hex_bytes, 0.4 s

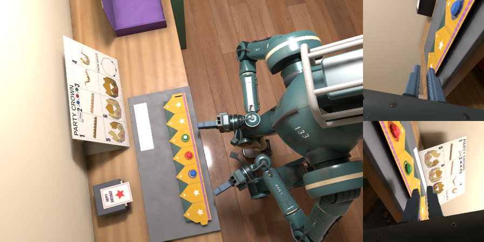R 13 1311 390, -99 16 -3, -16 -99 -2, 14. L 70 1309 124, -85 16 -50, 15 99 5, 14. Base. Camera 1379, -5 95 30, 100 5 0

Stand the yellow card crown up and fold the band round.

86C6FC87C7F182F7EEDF683891088B7FE821803E05800800800
